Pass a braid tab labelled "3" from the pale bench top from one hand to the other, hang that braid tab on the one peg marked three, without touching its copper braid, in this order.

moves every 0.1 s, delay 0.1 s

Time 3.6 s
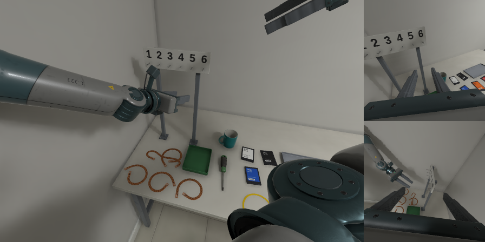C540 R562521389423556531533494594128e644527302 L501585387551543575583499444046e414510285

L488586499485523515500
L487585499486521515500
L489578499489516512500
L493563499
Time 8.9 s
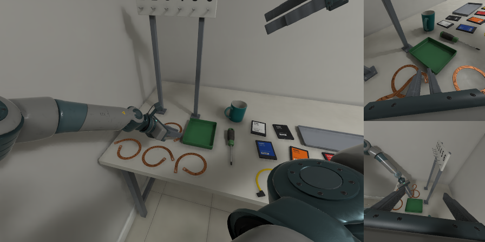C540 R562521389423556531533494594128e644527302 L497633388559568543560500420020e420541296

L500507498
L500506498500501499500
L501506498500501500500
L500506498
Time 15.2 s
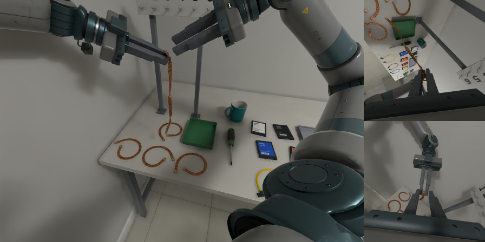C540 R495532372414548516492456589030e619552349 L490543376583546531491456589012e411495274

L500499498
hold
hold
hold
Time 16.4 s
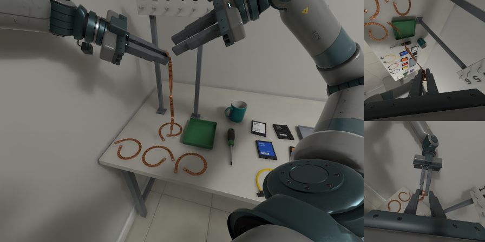C540 R495532372414548516492456589030e618553349 L490543376583546531492456589012e411495274

hold
hold
hold
hold
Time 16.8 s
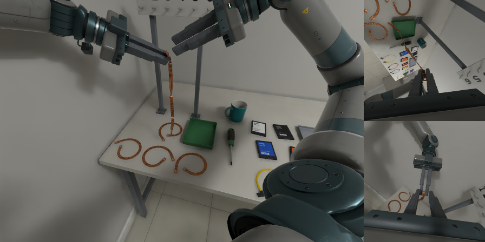C540 R495532372414548516492456589030e618552349 L490543376583546531492456589012e411495274

hold
hold
hold
hold
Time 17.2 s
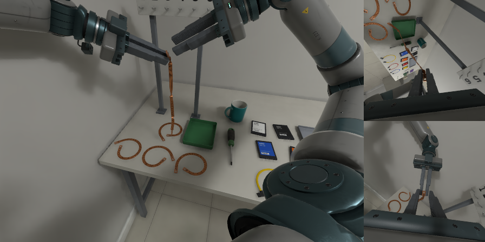C540 R495532372414548516492456589030e618552349 L490543376583546531492456589012e411495274

R491503499500499500494
R484507500
R479509501 L500499498
R481508502
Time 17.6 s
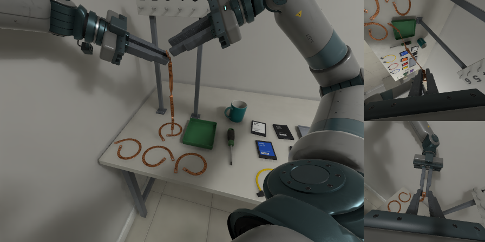C540 R492534372414548515491456589024e615555352 L490543376583547531492456589012e411495275

R486505500
R491503499
hold
hold
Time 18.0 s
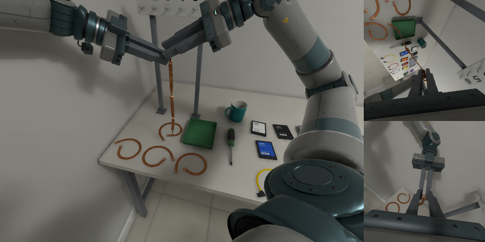C540 R488536373414548515491456589024e610559356 L490543376583546531492456589012e411494274

hold
hold
hold
hold
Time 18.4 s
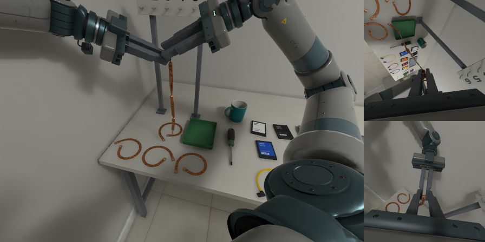C540 R488536373414548515491456589024e609559357 L490543376583546531492456589012e411494274

hold
R500499499500500500476
hold
hold
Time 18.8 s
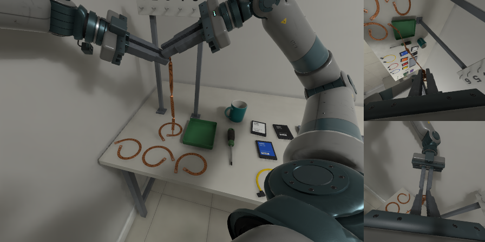C540 R488536373414548515491456589013e609559357 L490543376583546531491456589012e411494274

hold
hold
hold
hold
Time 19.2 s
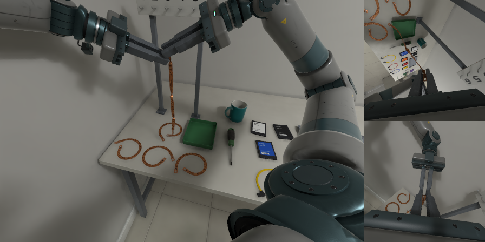C540 R488536373414548515491456589012e609559356 L490543376583546531491456589012e411494274

L500498498500500500538
hold
hold
hold
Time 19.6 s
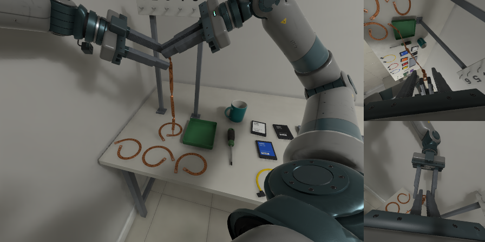C540 R488536373414548515491456589012e609559356 L490542376583547531491456589050e412494274

hold
L499499498
L498498497
L494496496
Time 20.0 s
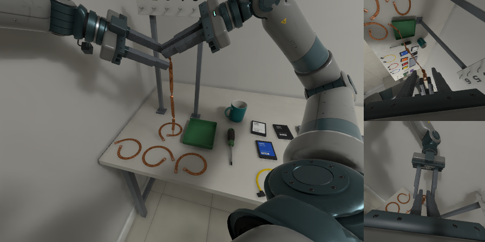C540 R488536373414548515491456589012e609559357 L490542376583547531491456589050e412494274

L491494495
L492495495
hold
hold
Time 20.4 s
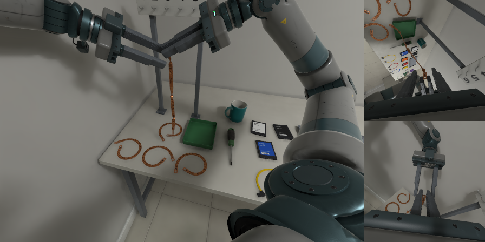C540 R488536373414548515491456589012e609559357 L488541375583547531491456589050e410494273

hold
hold
hold
hold
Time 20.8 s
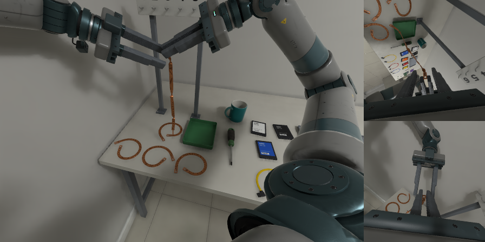C540 R488536373414548515491456589012e609559356 L487541375583547531491456589050e410494273

hold
hold
R509492498500501501500 L500499492501500500500
R516485500499503501500 L501502483502501502500
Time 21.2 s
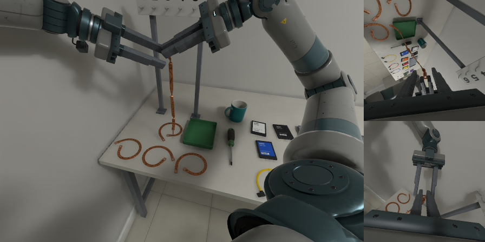C540 R488536373414548515491456589012e609559356 L487541375583547531491456589050e410494273

R510479514495510501500e486502510 L502508471506504508500
R494478530491518501500e458509530 L504515462510507514500
R477479545488525502500e435509543 L504521458512509518500
R467480552487529502500 L503526458513509519500
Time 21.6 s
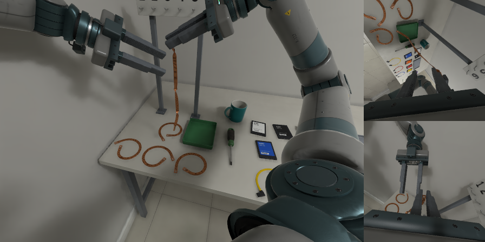C540 R489530379415548522503462593012e606559359 L488544367580552531500449586050e407489268

R468480550488532503500 L503524460513509519500
R475480543489534503500e443480527 L504520464511508517500
R484480536490535503500e451475519 L504515469509507515500
R491480530491535502500 L503512475507506512500
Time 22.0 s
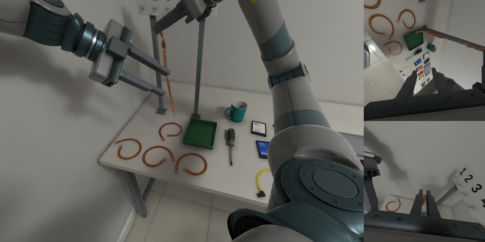C540 R480525395426551543536477590012e585557370 L490553354571563532520439577050e409480260

R497481526492535502500 L502511480506505510500
R500482522493536501500e461464509 L501510483505504508500
R503482518494536501500e468457504 L501508486505503507500
R506481515495536501500e472451500 L502506486504503506500
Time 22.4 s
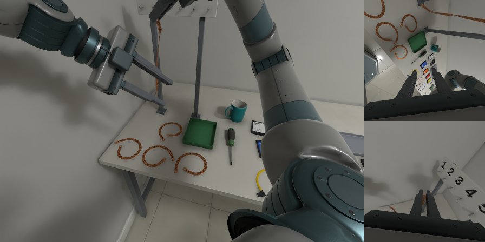C540 R479519405446556564569486571012e570547375 L491556348565569533531437571050e412476256

R509481513495535501500e474451497 L502506487504503506500
R509482512494535501500e475449494 L501505488504503505500
R509484513494535501500e480443489 L501505489504502505500
R508485513494535501500e484436483 L500505489503502505500
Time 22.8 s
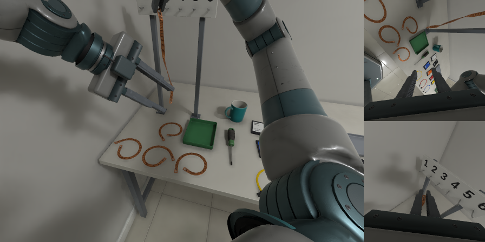C540 R481514410475560576592491538012e562530375 L491559344561571534538436567050e414473254

R509487514495533501500e485436479 L500504490503502504500
R510489515495530501500e484445479 L501503491502502504500
R509493517496526500500e481459483 L501502493
R506497518496522500500e479471488
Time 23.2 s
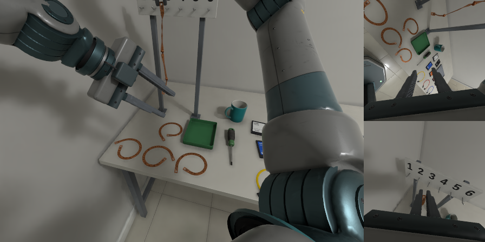C540 R484510416504565576600493501012e556509369 L492560341559573535542436564050e415471252

R504500517497517500500e480481492
R503501514498512500500e483488495
R502500508499508500500e488494497
hold
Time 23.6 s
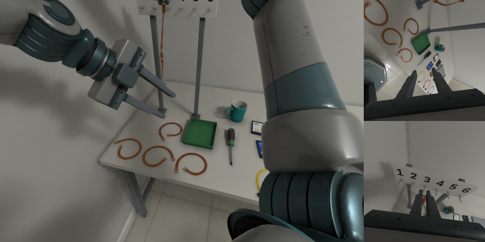C540 R486510422518568571598492482012e550501365 L492561341558574535543436564050e416470252

hold
R500499499
L500499499
hold
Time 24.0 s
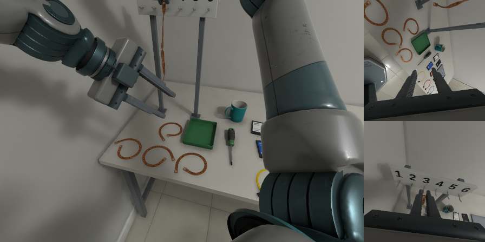C540 R486510423520568570598492480012e549500364 L492561341558574535543436564050e416470252

hold
hold
hold
hold
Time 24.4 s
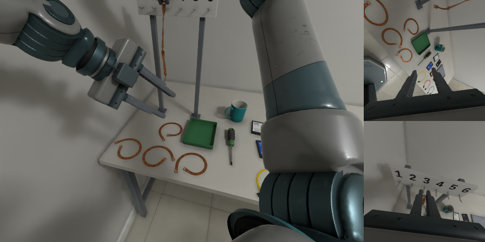C540 R486510423520568570598492480012e549500364 L492561341558574535543436564050e416470252

hold
hold
hold
hold
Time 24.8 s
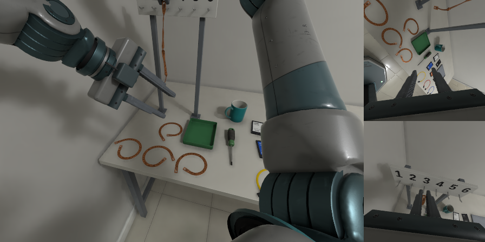C540 R486510423520569570598492480012e549500364 L492561341558574535543436564050e416470252

hold
hold
hold
hold
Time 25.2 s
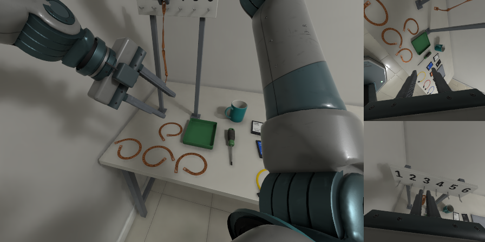C540 R486510423520569570598492480012e549500364 L492561341558574535543436564050e416470252

hold
hold
hold
hold
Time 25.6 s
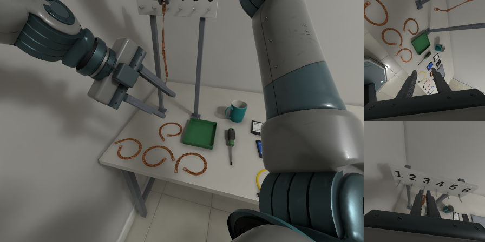C540 R486510423520569570598492480012e549500364 L492561341558574535543436564050e416470252

hold
hold
hold
hold
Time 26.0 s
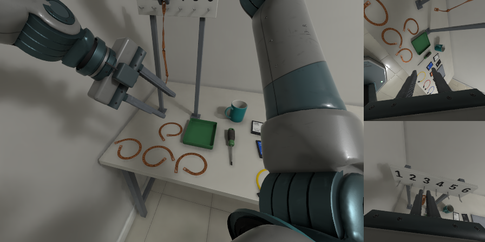C540 R486510423520569570598492480012e549500364 L492561341558574535543436564050e416470252

hold
R500500500
R500501502e499498499
R500503503e500497499
R500503504e500496498
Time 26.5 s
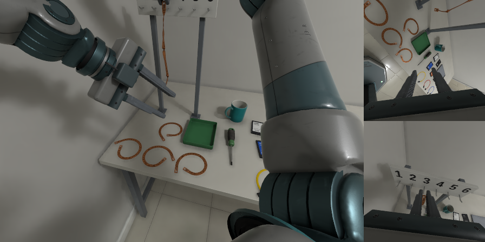C540 R486511423520569570598492480012e549500364 L492561341558574535543436564050e416470252

R500503503e500497499
R500503504e500497498
R501502504e500497498
R501502504e500496498
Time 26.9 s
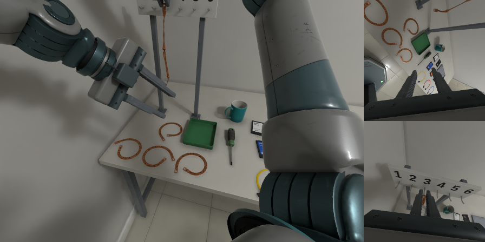C540 R486512425520568570598492480012e550499364 L492561341558574535543436564050e416470252

R501502503e501496498
R501502502e501495498
R502502502e501496498
R502502502e500496498
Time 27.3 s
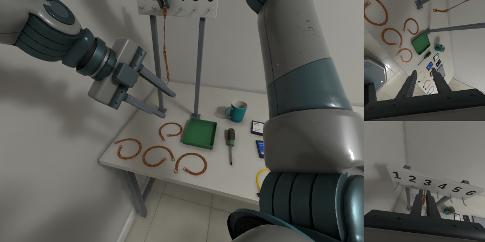C540 R486514427520568570598492480012e551497363 L492561341558574535543436564050e416470252

R501502503e500496497
R501501503503500499500e501495497
R501501503506500499500e502495497
R501500502511500497500e504494496
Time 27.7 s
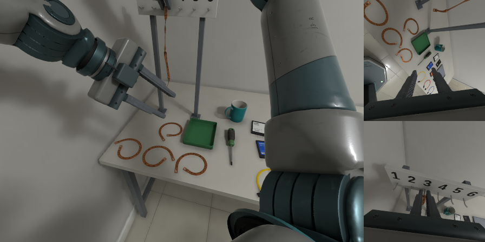C540 R487515428520568570598492479012e552495361 L492561341558574535543436564050e416470252

R501500501514500496500
R501498501516500496500
R501498501517500496500
R501498502515500496500
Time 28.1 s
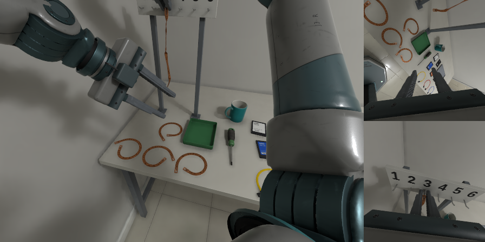C540 R487515430523556579597491478012e554494360 L492561341558574535543436564050e416470252

R500498501513500496500
R500499498499500500500
R499499497496500501500
hold
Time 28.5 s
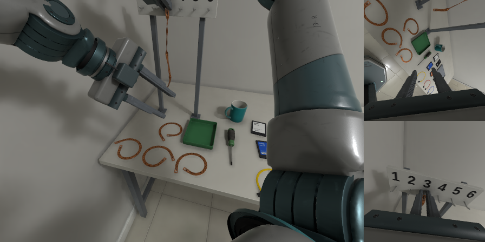C540 R488515431525544586597491477012e555495361 L492561341558574535543436564050e416470252

hold
hold
hold
hold
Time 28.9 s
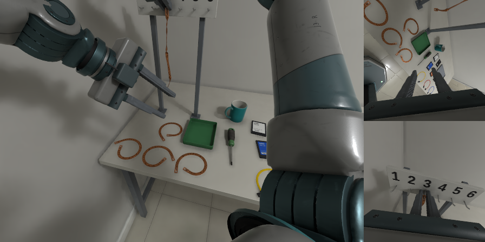C540 R487515430524548584597491477012e555495361 L492561341558574535543436564050e416470252

hold
hold
hold
hold
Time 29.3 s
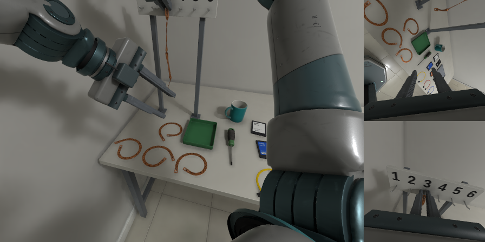C540 R487515430524548584597491477012e555495361 L492561341558574535543436564050e416470252

hold
hold
hold
hold
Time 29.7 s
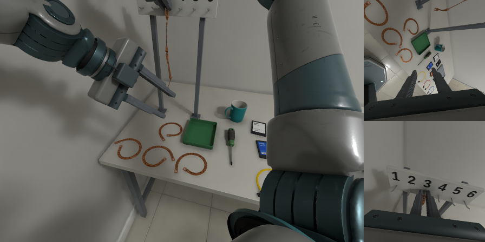C540 R487515430524548584597491477012e555495361 L492561341558574535543436564050e416470252

R500498498500500500528
R500498498501500500500
hold
hold
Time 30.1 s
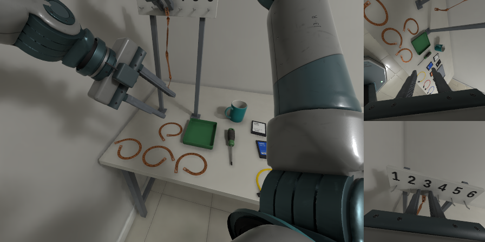C540 R487515430524548584597491477040e555495361 L492561341558574535543436564050e416470252

hold
hold
hold
R498498494500499500500
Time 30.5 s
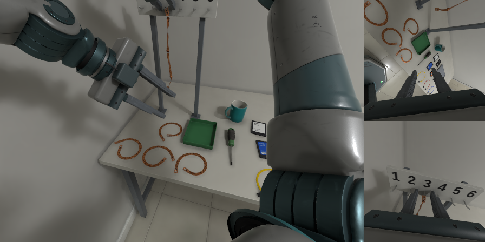C540 R487515430524547585597491477040e555495361 L492561341558574535543436564050e416470252

R496498489500498500500
R493497480500495500500
R490497473500493500500
R486496464501490500500
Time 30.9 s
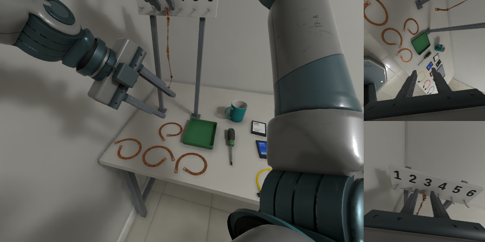C540 R486515428522547585598491480040e555494360 L492561341558574535543436564050e416470252

R483496457501488500500
R482496457501488500500e506489491
R485497463500490500500e505484488
R490498474499493500500e503484488
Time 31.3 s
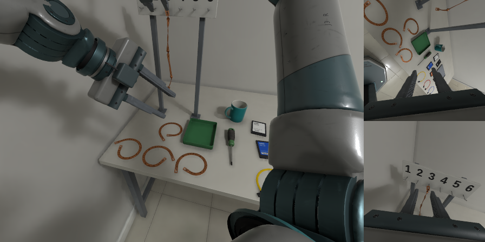C540 R481514415511546588599492492040e558493359 L492561341558574535543436564050e416470252

hold
R498499494
hold
hold
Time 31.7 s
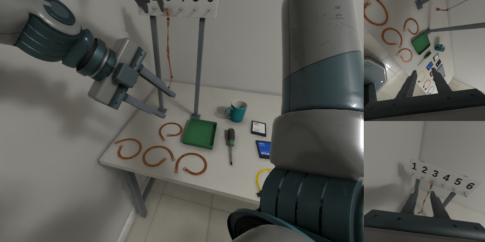C540 R479514409506547588600492498040e559489356 L492561341558574535543436564050e416470252

hold
hold
hold
hold
R499498498
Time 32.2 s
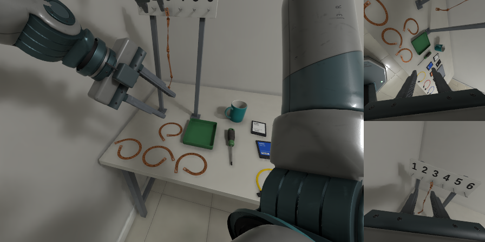C540 R479514409506547588600492498040e559488356 L492561341558574535543436564050e416470252

hold
hold
hold
hold
hold
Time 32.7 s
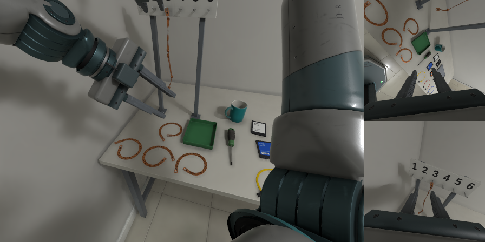C540 R479514409506547588600492498040e559488356 L492561341558574535543436564050e416470252

hold
hold
hold
hold
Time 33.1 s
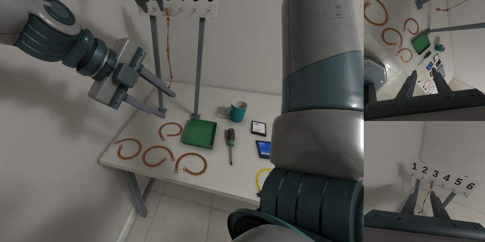C540 R479514409506547588600492498040e559488356 L492561341558574535543436564050e416470252

done
